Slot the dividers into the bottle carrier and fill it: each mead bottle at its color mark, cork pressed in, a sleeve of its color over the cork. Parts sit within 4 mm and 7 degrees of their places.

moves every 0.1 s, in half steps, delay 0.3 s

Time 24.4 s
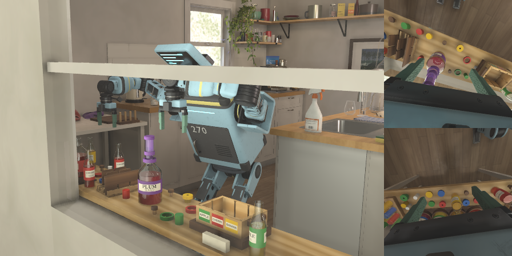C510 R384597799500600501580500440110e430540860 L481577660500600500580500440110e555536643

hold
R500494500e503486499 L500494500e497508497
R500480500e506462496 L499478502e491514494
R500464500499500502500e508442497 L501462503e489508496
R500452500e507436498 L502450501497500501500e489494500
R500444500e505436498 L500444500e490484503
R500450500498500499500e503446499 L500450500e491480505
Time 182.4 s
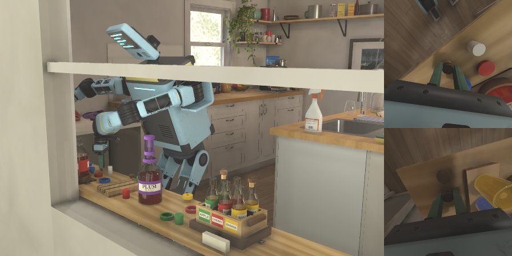C510 R280646853500600500571500429025e342549871 L382645763500600500492500400025e428566707

R504452495500500500504 L511454487500500500504
R508424490 L521428478
R514408486 L532414467
R522402476 L539408460
R531408465 L543410457
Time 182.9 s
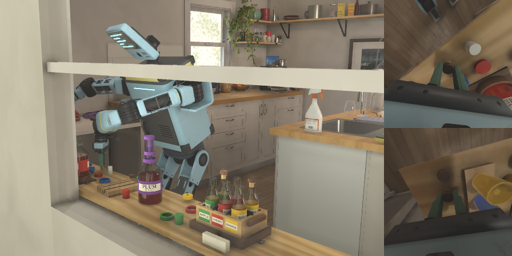C510 R281640852500600500571500429025e345547876 L383639761500600500492500400025e429561702

R544426448 L544410455
R556452434 L544410453
R564480424501500498500 L544414455501500498500
R566502419 L541420456
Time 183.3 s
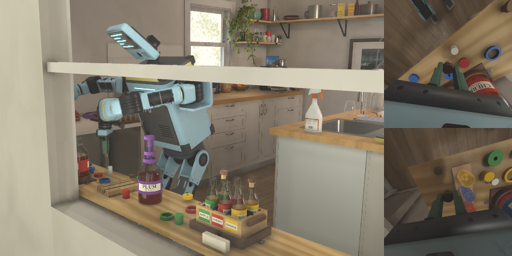C510 R285622847499600500571500429025e350545883 L391622754499600500492500400025e433552692

R566518419 L534432464
R566528420 L526446472
R562532425 L515468482
R558534428 L507486492
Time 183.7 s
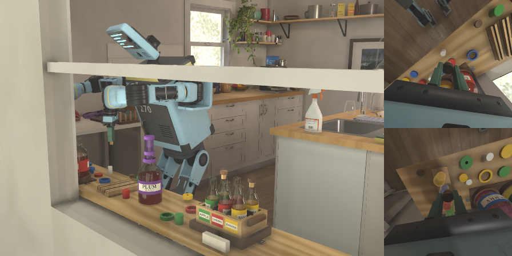C510 R298616832500600501571501429025e351545884 L400604744499600500491500400025e442541680

R549530440
R539524455
R524514473e485496483
R511506487
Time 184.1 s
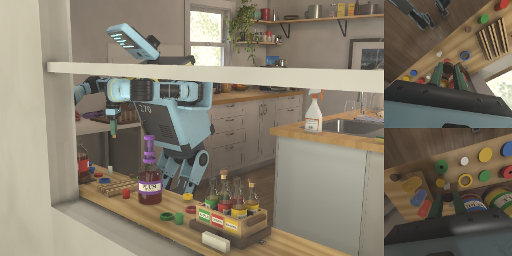C510 R313623814500600500571500429025e346545878 L404596740500600500491500400025e447536676

hold
hold
hold
hold
